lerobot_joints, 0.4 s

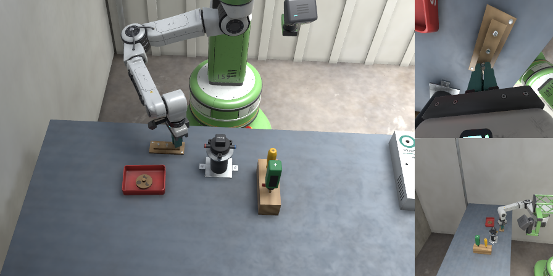R joints 84 80 -97 109 -101 87 86, 685 -191 896, 0 0 -100, -86 -50 0, 9. Torso joints 415. Base. Camera 1807 -57 2344, -62 -1 -78, -4 100 2
{"j1.pos": 84.4, "j2.pos": 80.2, "j3.pos": -97.3, "j4.pos": 109.3, "j5.pos": -101.5, "j6.pos": 86.7, "j7.pos": 85.7, "grip.pos": 9, "t1.pos": 414.6, "forward.pos": 0.0, "left.pos": 0.0, "turn_left.pos": 0.0}

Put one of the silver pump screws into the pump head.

{"j1.pos": 84.4, "j2.pos": 80.9, "j3.pos": -96.6, "j4.pos": 109.6, "j5.pos": -100.7, "j6.pos": 87.1, "j7.pos": 85.8, "grip.pos": 1, "t1.pos": 414.6, "forward.pos": 0.1, "left.pos": 0.2, "turn_left.pos": 0.0}
